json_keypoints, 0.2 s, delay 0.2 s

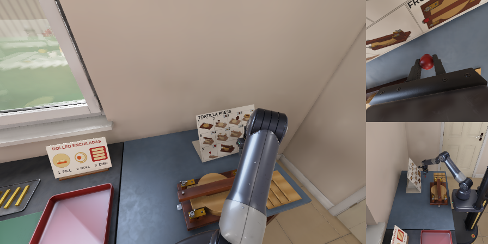R 501 -375 864, 0 0 -100, -7 -100 0, 32. Base. Camera 25 130 1566, 76 -19 -61, -25 -97 0
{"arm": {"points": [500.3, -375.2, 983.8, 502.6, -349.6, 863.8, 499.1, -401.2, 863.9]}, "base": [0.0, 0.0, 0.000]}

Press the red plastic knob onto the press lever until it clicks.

{"arm": {"points": [464.6, -287.3, 1021.8, 463.5, -266.4, 901.7, 465.8, -309.2, 901.9]}, "base": [0.1, 0.0, 0.000]}
